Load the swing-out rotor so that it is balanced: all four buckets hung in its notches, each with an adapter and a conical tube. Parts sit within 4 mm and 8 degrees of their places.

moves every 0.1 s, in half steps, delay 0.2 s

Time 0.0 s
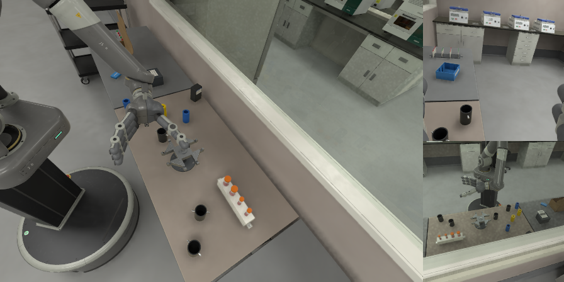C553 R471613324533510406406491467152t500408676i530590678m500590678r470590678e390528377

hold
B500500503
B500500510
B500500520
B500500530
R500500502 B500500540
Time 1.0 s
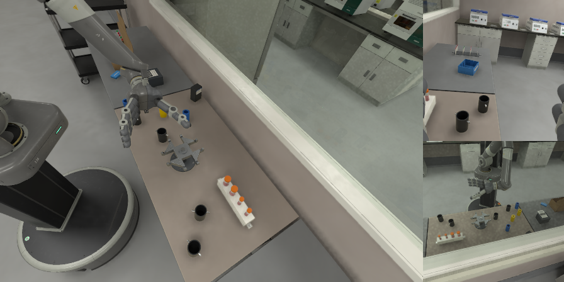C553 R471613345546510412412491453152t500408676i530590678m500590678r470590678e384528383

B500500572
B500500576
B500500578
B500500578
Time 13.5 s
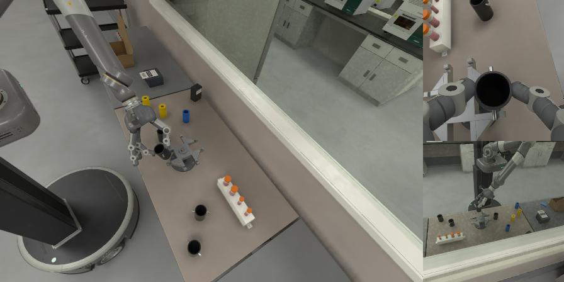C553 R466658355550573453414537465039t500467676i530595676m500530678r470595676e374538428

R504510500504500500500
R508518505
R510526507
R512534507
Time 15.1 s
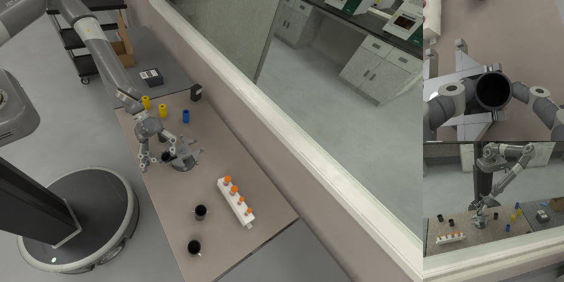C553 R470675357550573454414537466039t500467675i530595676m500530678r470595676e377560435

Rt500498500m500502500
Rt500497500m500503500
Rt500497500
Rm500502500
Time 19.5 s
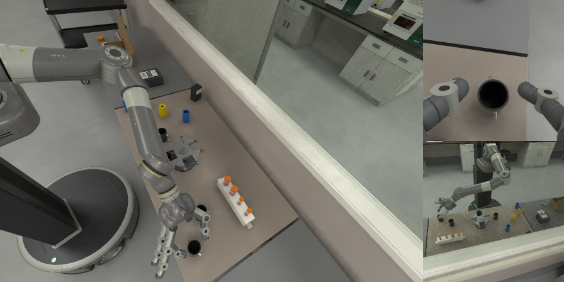C553 R506673276545567441421500439058t500458676i530622659m500540678r470622659e427601399

hold
R498514498498496500500
R498530496t500503500i500503497m500497500r500503497
R498534496i500502498m500494499r500502498
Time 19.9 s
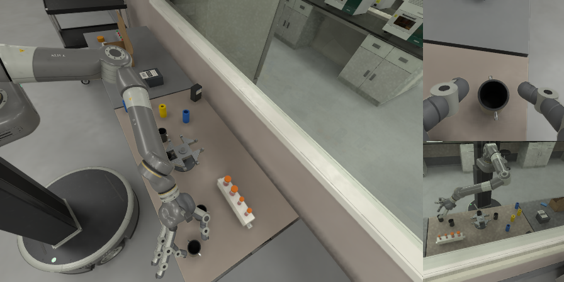C553 R506673276545567441421500439058t500458676i530622659m500540678r470622659e427601399

R500530498500498500500i500503497m500497500r500503497
R500522500t500505500m500495500
R500514500m500496500
Rt500505500m500496500
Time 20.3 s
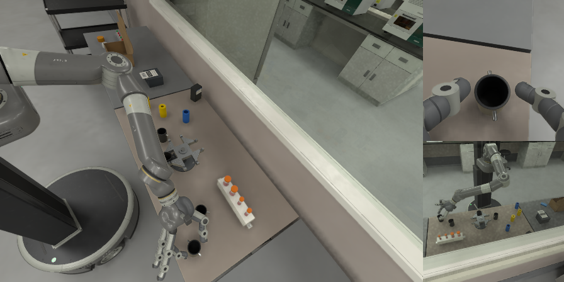C553 R505680275546567442422499438052t500461676i530621660m500536678r470621660e426607398

Rt500505500m500496500
R500500500t500505500m500496500
Rt500499500m500496500
Rt500504499i500503498m500493498r500503498
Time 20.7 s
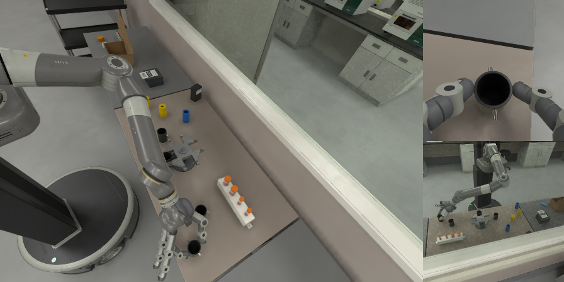C553 R506682275546567442422500437044t500465676i530621660m500532678r470621660e426609397

Rt500509498i500499501m500486496r500499501
Rt500514496i500495504m500480494r500495504
Rt500514496i500492506m500481494r500492506
Rt500514496i500492506m500480494r500492506
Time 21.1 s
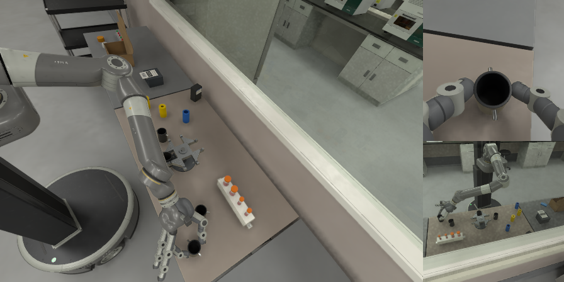C553 R506682275546567442422499437041t500466676i530622659m500530677r470622659e426609397

Ri500492506r500492506
Ri500492505r500492505
R500496500i500492505r500492505
R498482502i500493504r500493504
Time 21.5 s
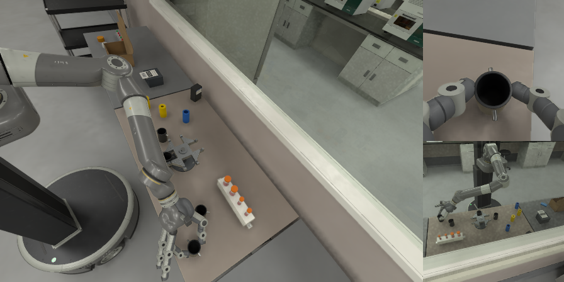C553 R506682275546567442422499437039t500467675i530613666m500530677r470613666e426609397

R495466508498502500500i500492504r500492504
R492454523498504502500
R487450543496506504500i500493503r500493503e483454543
R479450563491508507500i500494503r500494503e470444558
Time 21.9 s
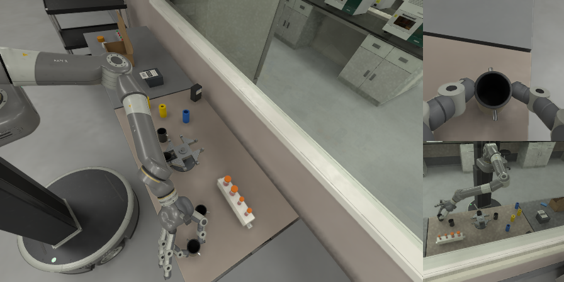C553 R505678275546566441422499438039t500467675i530604672m500530677r470604672e425606399

R474454578489510509500e453464565
R476462584491510509500e441484566
R480470587491512509500e437498560
R483474589491512509500e436508553
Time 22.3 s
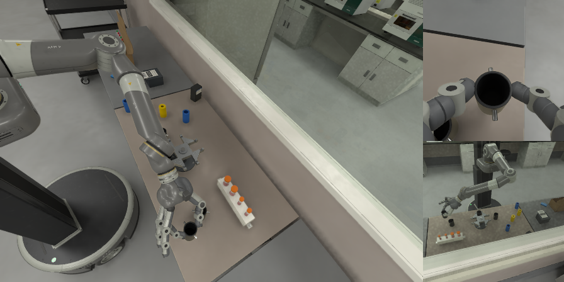C553 R501668288540565436419492442039t500467675i530596676m500530677r470596676e418596411

R485474593491510511500e436520545
R487476595491510511500
R493480596491512509500
R499484596491512509500
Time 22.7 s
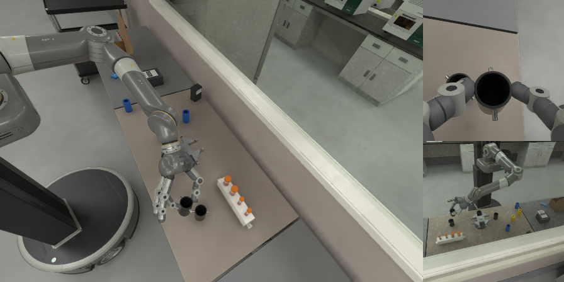C553 R496662308530564429416483449039t500467675i530595676m500530677r470595676e404598423

R503486596491510509500
R507486599493508510500
R511490599495508510500
R517490598495506508500
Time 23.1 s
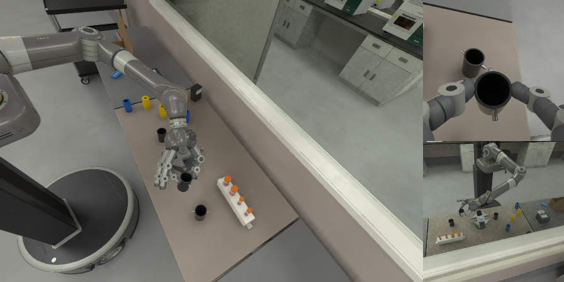C553 R495657329520561423413474457039t500467675i530595676m500529677r470595676e394601428

R521492596495506508500
R523496594497506508500
R527498592498506506500
R533500591498504506500
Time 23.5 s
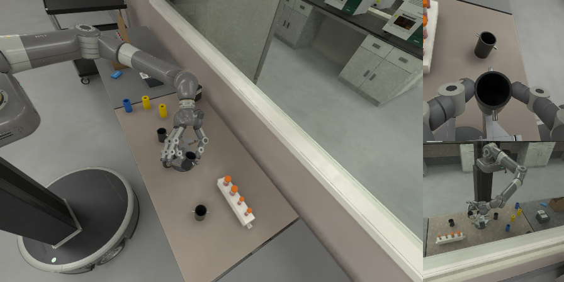C553 R497655351513558420413468463039t500467675i530595676m500529677r470595676e394599429

R536502587498502504500
R533506575500502502500
R526508558500502502500
R519512540
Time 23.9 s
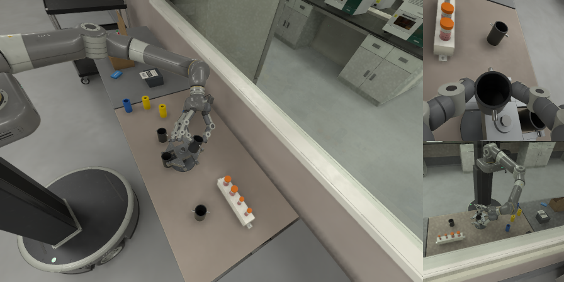C553 R504655371508557418413464466039t500467675i530595676m500529677r470595676e401596425

R512514525
R505510512
hold
hold
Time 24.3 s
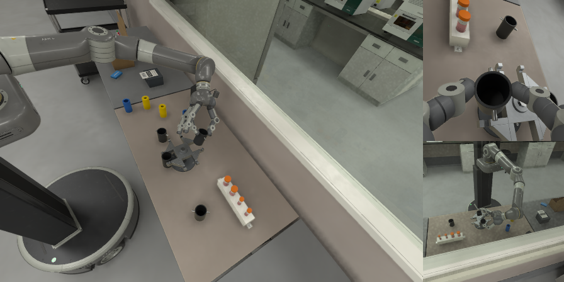C553 R508657381507556418413463467039t500467675i530595676m500529677r470595676e409596420

hold
hold
hold
hold
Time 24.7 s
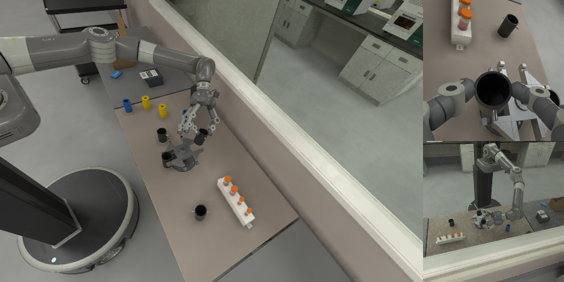C553 R508658381507557418413463467039t500467675i530595676m500529677r470595676e409596419

R498500498
hold
hold
hold
